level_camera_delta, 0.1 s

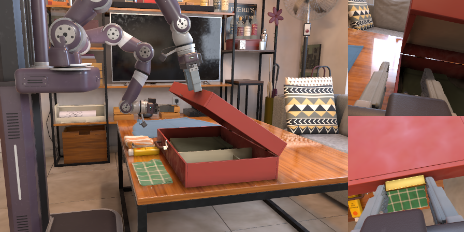R 74 91 1065, 24 97 3, 23 -2 -97, 60. L -17 229 1464, 97 7 23, 23 0 -97, 51. Base. Camera 423, 0 18 98, 100 0 0

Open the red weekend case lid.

R519484506499499506490 L528489506504500483497 B500500500
